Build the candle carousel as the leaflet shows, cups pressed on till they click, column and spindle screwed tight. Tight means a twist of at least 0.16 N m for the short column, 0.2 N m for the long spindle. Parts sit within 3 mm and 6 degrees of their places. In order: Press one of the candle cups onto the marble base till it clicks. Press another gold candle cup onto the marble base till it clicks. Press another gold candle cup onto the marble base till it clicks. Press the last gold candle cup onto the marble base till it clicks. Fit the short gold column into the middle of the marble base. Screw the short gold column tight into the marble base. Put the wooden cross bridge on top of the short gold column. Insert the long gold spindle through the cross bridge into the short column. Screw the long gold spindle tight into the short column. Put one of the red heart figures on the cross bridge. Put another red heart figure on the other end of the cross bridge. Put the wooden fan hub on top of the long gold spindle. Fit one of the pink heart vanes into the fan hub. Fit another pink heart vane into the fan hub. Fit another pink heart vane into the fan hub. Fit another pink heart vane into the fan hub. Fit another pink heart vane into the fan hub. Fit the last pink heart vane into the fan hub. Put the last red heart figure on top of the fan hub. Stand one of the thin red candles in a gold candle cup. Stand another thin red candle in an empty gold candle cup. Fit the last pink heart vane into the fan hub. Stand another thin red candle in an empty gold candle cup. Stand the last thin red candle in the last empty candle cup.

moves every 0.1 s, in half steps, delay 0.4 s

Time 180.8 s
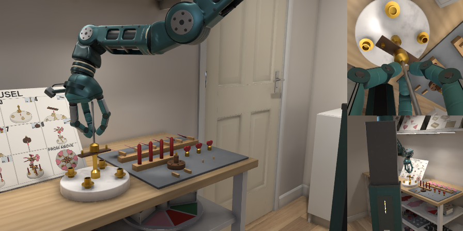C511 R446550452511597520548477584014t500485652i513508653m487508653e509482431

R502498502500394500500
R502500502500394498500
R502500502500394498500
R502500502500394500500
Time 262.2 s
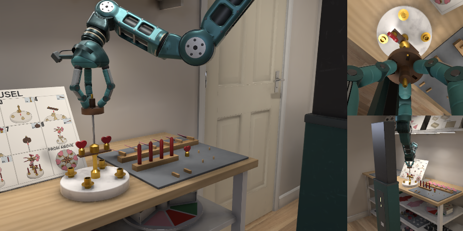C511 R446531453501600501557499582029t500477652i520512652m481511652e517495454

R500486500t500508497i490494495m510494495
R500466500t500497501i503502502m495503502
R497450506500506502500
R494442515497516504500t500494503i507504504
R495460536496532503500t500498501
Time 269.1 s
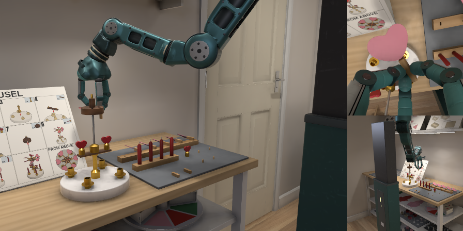C511 R442540479501600502600499499004t500493652i514508652m494504652e520496458

R490500472i493496496
hold
hold
hold
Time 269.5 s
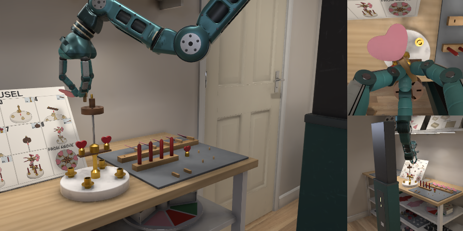C511 R434524462499600504598501518005t500492652i515508652m494504652e513492453

hold
R514502484502496498500
R526506469504492497500
R524512471
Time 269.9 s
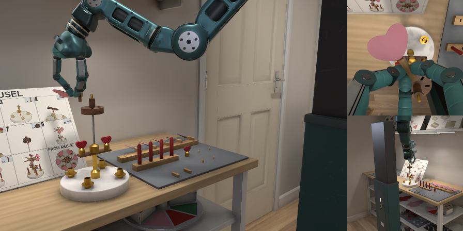C511 R433524459499600504598501522005t500492652i515508652m494504652e512492451

R517514480502496498500
R507514491
R502514498
R500510502
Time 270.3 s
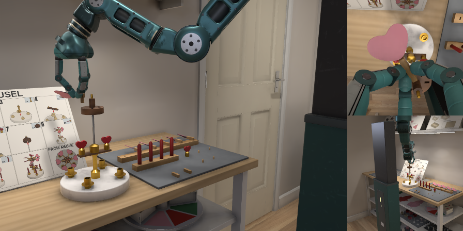C511 R435525457499600505597500523005t500492652i515508652m494504652e514493450

hold
hold
R500500498
hold
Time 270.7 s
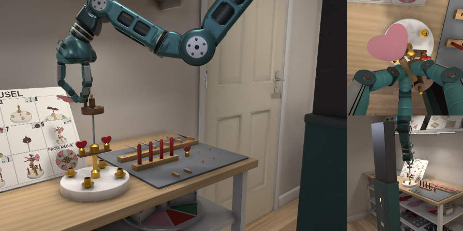C511 R438528453500600507597498526005t500492652i515508652m494504652e516495448

R500510500
R500518502
R500516500
hold
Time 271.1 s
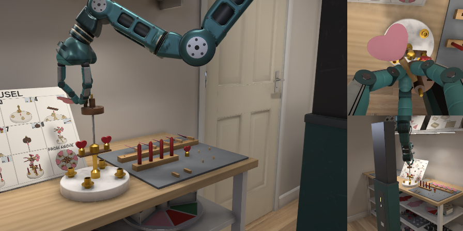C511 R438529453500600506597498526005t500492652i515508652m494504652e516495448

Rm507496496
hold
Rm506496497
Rt500500499i495497498m502499498
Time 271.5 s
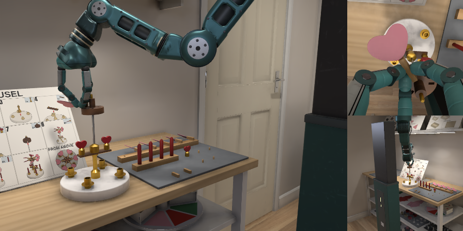C511 R438531453500600506597498526005t500492652i515508652m494504652e517496448

R500500500t500493500i500500499m494503500
Rt500488501i502501501m489506501
Rt500488501i503502500m489506501
Rm490506502
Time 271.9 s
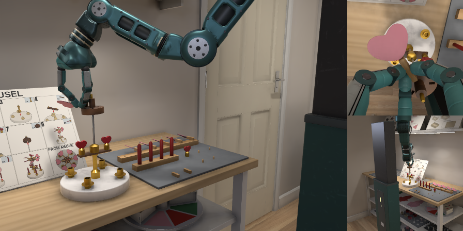C511 R438531453500600506597498526005t500492652i515508652m494504652e517496448

Rt500498500m492505501
Rm493504502
hold
Rm495503502
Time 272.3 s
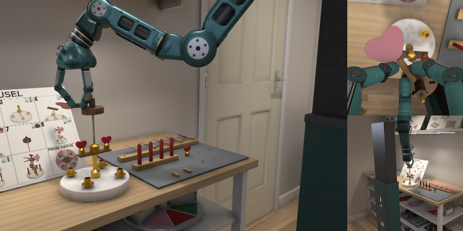C511 R438531453500600506597498526020t500480652i517510652m486508651e517496448

R500498500
R500480502m496502502
R499458506498504502500
R496446528489520507500m502499500
R497452554483534510500m504498499
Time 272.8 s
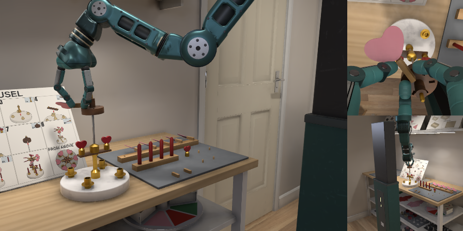C511 R438531453500600506597498526025t500479652i518510652m482511652e517496448

R511486584483536508500
R529524601489532505500
R543556603494526499500
R548568595496522497500
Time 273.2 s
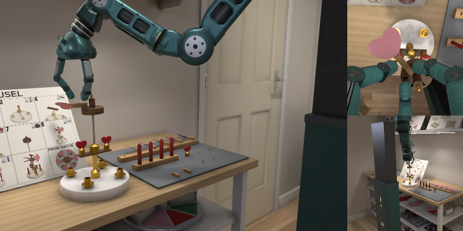C511 R437524455498600503598501520028t500479652i518510652m478513653e515494450

R551574588499518496500
R553578586501518494500
R553580584501518494500
R554582582503518494500
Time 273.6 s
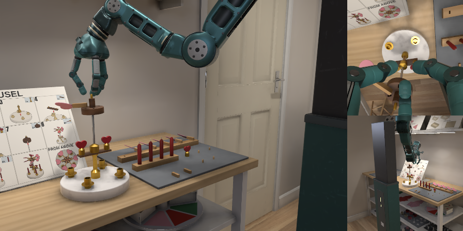C511 R442527474495600495600505497025t500479652i518510652m482511652e520497458

R552584580503516494500
R552588576503516494500
R545586569503514494500
R540586560503512494500
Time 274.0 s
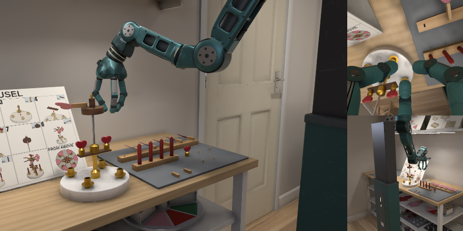C511 R453543493498600494599501483025t500479652i518510652m482511652e529500463

R530572544503510496500
R522556529502508498500
R512532516
hold
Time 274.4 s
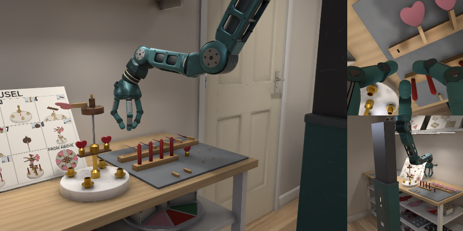C511 R463561509502600495596497472025t500479652i518510652m482511652e533501468

hold
hold
hold
hold
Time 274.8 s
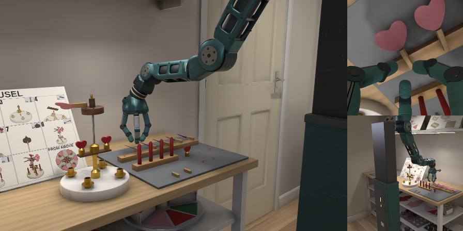C511 R468573516503600496594495466025t500479652i518510652m482511652e532499471

R498518500
R498536500
R500542500
R500536500
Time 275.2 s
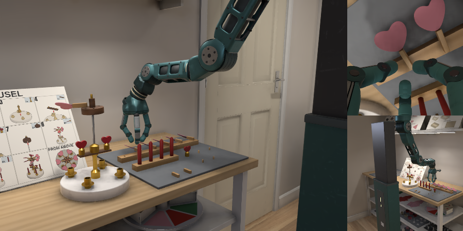C511 R468573516503600496594496467025t500479652i518510652m482511652e533500471

R500520500
R500506500
hold
Ri500500501
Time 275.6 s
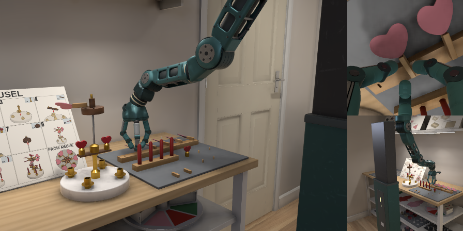C511 R468580516503600496594495467025t500479652i518510652m482511652e531498473

Rt500503500i499499501m502499500
Rt500505500i496498500m504498500
Rt500505500i496497500m504498500
Rt500505500i495497500m504497500
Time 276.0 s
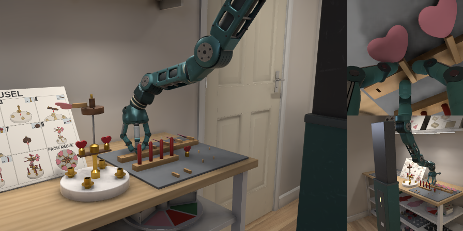C511 R468582516503600496594496467025t500479652i518510652m482511652e530497474

Rt500505500i496498500m504497500
Rt500505500i495497500m504497500
Rt500499500i500500499m505497500
Ri500500499m505497499
Rt500499499m506497499
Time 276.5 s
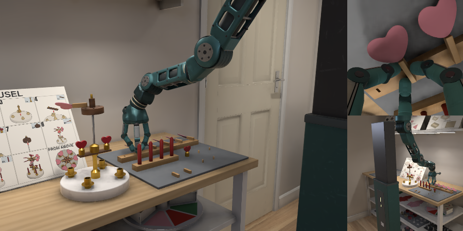C511 R468582516503600496594496467016t500485652i514508653m486508653e530497474

Rt500502499i497498499m503498498
Rt500506498i493496497m506497496
Rt500509497i489493495m509495494
R500500500t500508496i487493493m511494493
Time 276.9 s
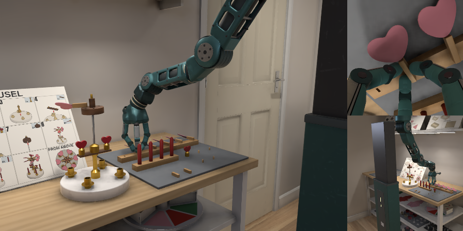C511 R468582516503600496594496467011t500487653i514508653m489506653e530497474

R500488500i488493494m510494494
R500476500
R500464500
R500464500
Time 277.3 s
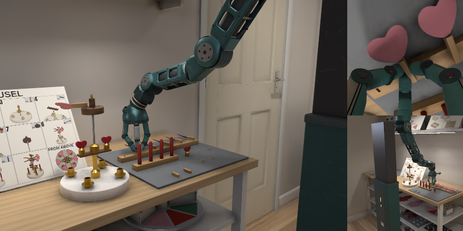C511 R468582516503600496594496467007t500490651i514508653m492505652e530497474

R500476500m508495495
hold
hold
hold
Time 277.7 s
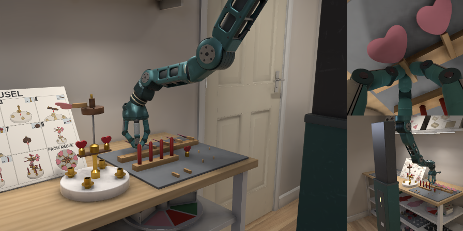C511 R468577516503600496594496467005t500491650i514508653m494504651e532499472

hold
R490484487500486500500
R480466469498470498500
R472448454496456497500
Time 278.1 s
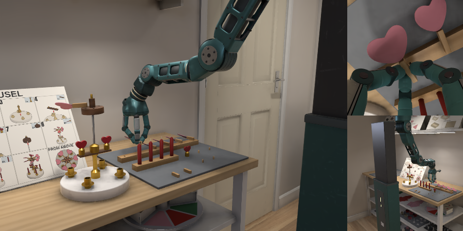C511 R468575516503600496594496467005t500491650i514508653m494504651e532499471

R467438445496446499500
R462430438496440501500
R460428434496438501500
R461426432496438503500
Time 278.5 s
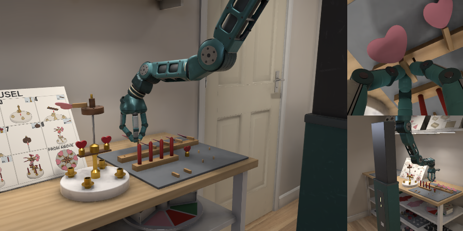C511 R467572514503600496596496473005t500491650i514508653m494504651e532499471

R461426432495440505500
R461424430495442509500
R461424428495444509500
R461424426497444510500
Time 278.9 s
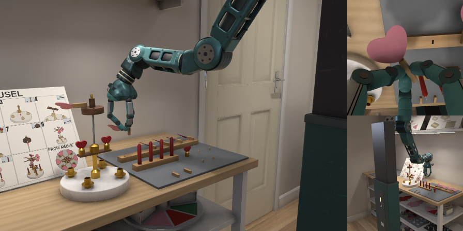C511 R459557500505600496598495518005t500491650i514508653m494504651e528498469

R462426424498446512500
R462428420498450512500
R461432416501454510500
R462438410505456509500
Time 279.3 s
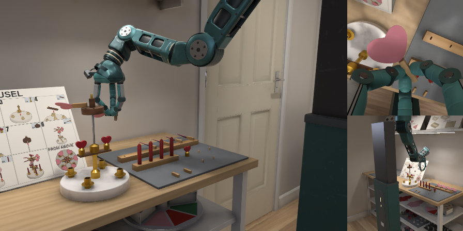C511 R452543487502600496585501553005t500491650i514508653m494504651e522495467

R460448406509458505500
R464470404512466500500
R472496407515472496500
R483522429515482494500
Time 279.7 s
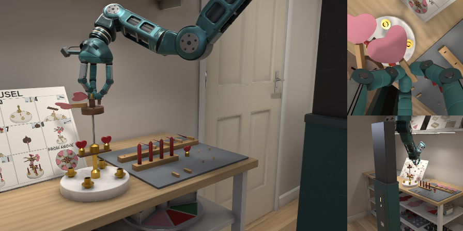C511 R443526469495600495555507583005t500491650i514508653m494504651e514491464

R492534457511490495500
R498524482506496497500
hold
hold
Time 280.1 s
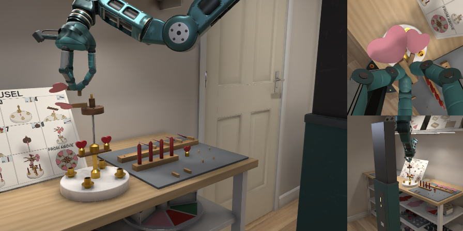C511 R436519451494600501534501594005t500491650i514508653m494504651e505486454

hold
R500502500
R508502501500496500500
R522504505500490498500
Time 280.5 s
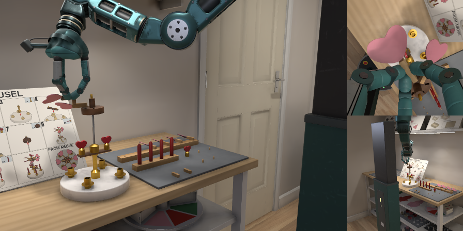C511 R435524443497600508527493596005t500491650i514508653m494504651e504485449

R533506508499484496500
R535508509499484496500
R527508506501488496500
R514512502
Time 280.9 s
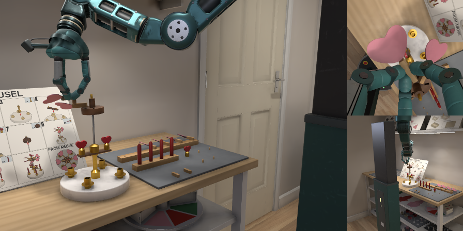C511 R435525443497600508526493596005t500491650i514508653m494504651e505485450

R502514500
R498514500
R500510500
hold
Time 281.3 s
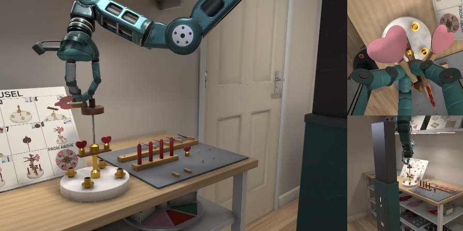C511 R442526445498600508516493598005t500491650i514508653m494504651e508488451

hold
hold
R500510500
R500518500
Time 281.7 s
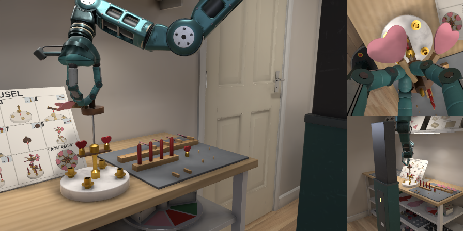C511 R442529445499600508515492599005t500491650i514508653m494504651e508489450

R502516500
hold
hold
R498502502500510500500
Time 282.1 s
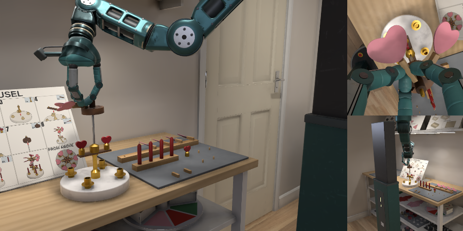C511 R442529445499600508515492599005t500491650i514508653m494504651e509489450

R493502505500522500500
R491500507500534500500
R491500509500540500500
R489502509500544500500
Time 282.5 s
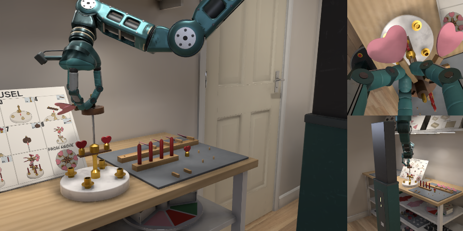C511 R442531445499600508515492599005t500491650i514508653m494504651e509489450

R488502511500548500500
R490502513500548500500
R492502513500548500500
R492502513500548500500
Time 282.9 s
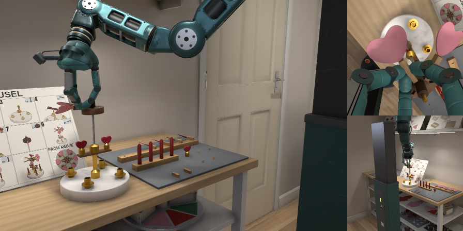C511 R441531446500600508536492593005t500491650i514508653m494504651e510490450

R494502513500548502500
R496500516500548502500
R498500516500548500500
R498502514500546500500
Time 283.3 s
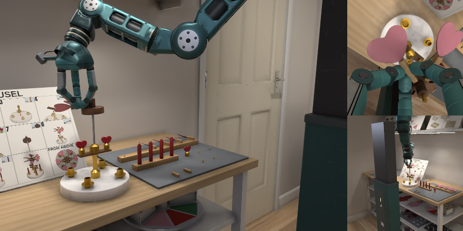C511 R439531448504600507566492575005t500491650i514508653m494504651e511491450

R498502512502542500500
R500502512502536500500
R501502508500528500500
R501502506500516500500
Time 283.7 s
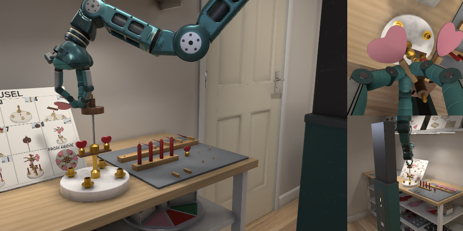C511 R438531451505600505588493547005t500491650i514508653m494504651e513492450

hold
hold
hold
Rt500503498i489494494m506496496
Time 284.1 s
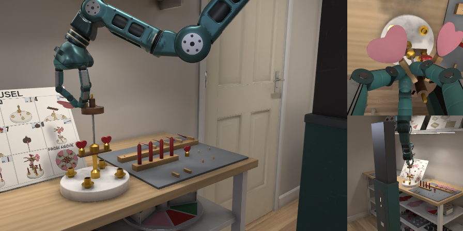C511 R437531454506600504597493522005t500491650i514508653m494504651e513493449

R500500500t500497500i495497497m499500499
Rt500491502i501501499m492505501
Rt500489502i504502500m489506502
Rt500490502m489506502
Rt500495501m490506502
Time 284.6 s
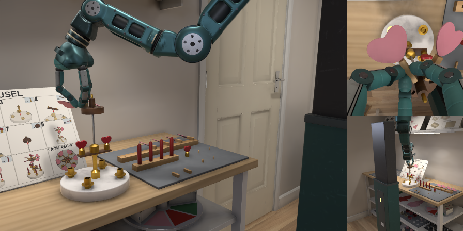C511 R437531454506600504598493519005t500491650i514508653m494504651e513493449

Rm492505502
R500502500m493504502
hold
Rm496502502
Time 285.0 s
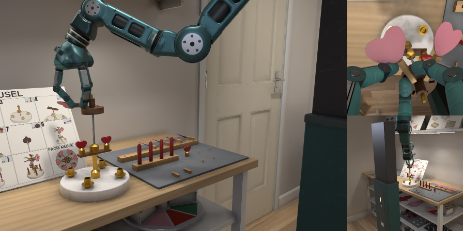C511 R437531454507600504598493520021t500480652i517510652m485509651e513493449

R500490500
R500470500m497502502
R502450514498508500500m501500501
R507440539492520499500t500501500m504498499
R521456565493526495500
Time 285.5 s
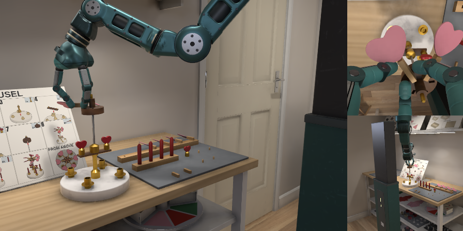C511 R437531454506600504598493520026t500479653i518510652m481511652e513493449

R545490587496524487500
R560522597498522484500
R564542597500522484500
R562554593502520486500
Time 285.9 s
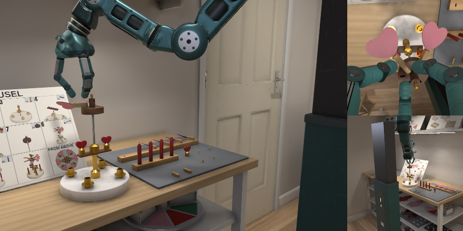C511 R438522457507600501599493514027t500479653i518510652m480512654e511491451

R558562591501518490500
R557568588503518494500
R557572588502518498500
R557574586502516502500
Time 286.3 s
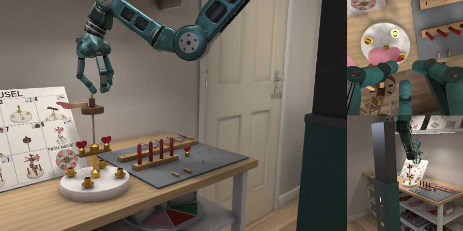C511 R447523474515599497599485499024t500480653i518510652m482511653e514492460

R555576584503514506500
R555578584503512510500
R556580582504512513500
R552582576504512515500
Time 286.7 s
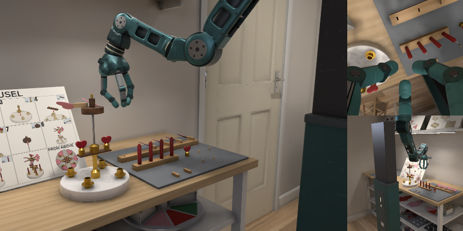C511 R461539495521598495596479483024t500480653i518510652m482511653e523496466

R546584567504510515500
R537578555504510515500
R527564540505508511500
R515542522503504506500
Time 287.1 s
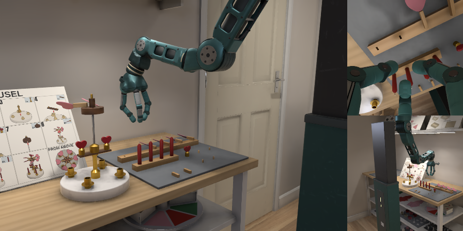C511 R471553511515599494595484475024t500480653i518510652m482511653e533500471

R507518509
R500504502
hold
hold
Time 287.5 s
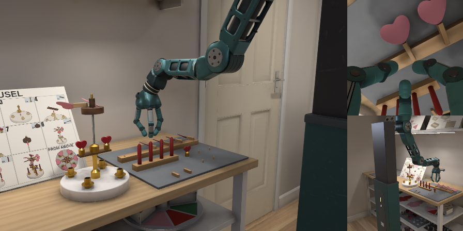C511 R480570525505600495594494467024t500480653i518510652m482510653e538501474

R500518500
R500536500
R500540500
R498534500
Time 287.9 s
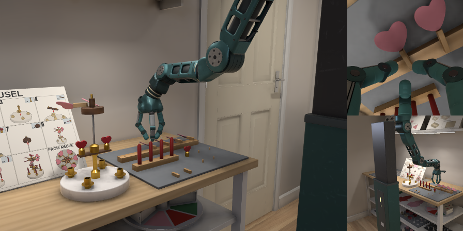C511 R481574526503600496594496466024t500480653i518510652m482510653e538501475

R500520500
hold
hold
hold
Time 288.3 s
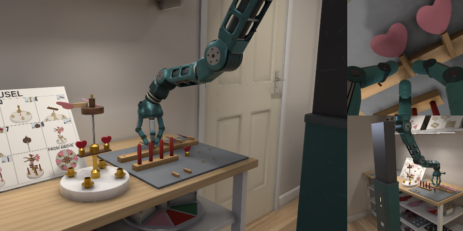C511 R481579526503600496594496466024t500480653i518510652m482510653e537500476

Rt500505500i496498500m505497500
hold
Rt500505500
Rt500505500i496498500m505497500
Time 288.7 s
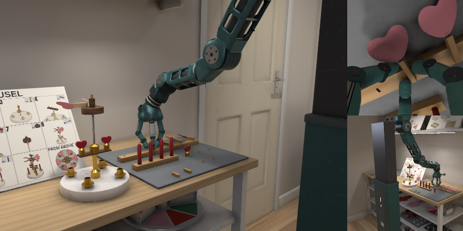C511 R481582526503600496594496467024t500480653i517510652m482510653e536499477

Rt500505500i496498500m505497500
Rt500506500i501500500m505497500
Rt500500499m506497500
Rm506497499
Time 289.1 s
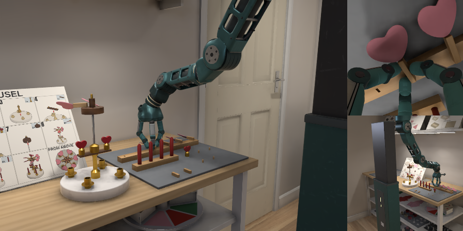C511 R481582526503600496594496466015t500485653i514508652m486508653e536499477

Rm506497499
Rt500505499i495497498m505497497
Rt500509497i490494495m508495494
Rt500511496i487493494m511494492
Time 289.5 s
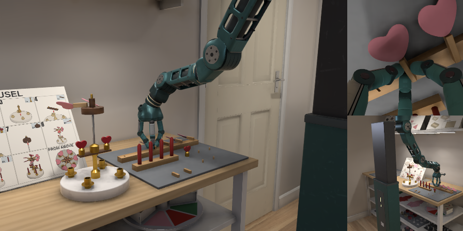C511 R481582526503600496594496466010t500489653i515509653m491505654e536499477

Rm510494493
Rt500507497
R498494500
R498482502
